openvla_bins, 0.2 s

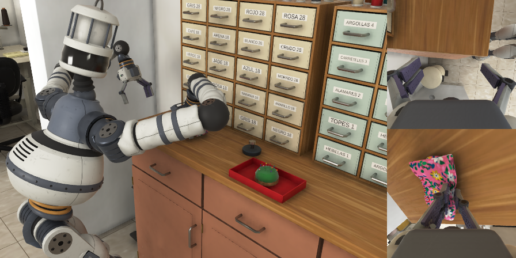R -12 14 1410, -12 73 67, 31 67 -68, 12. L -236 -125 1613, 31 95 10, -67 29 -68, 120. Camera 1462, 0 -92 -40

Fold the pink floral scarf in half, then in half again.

128 129 127 128 128 128 22 128 128 128 128 128 128 255
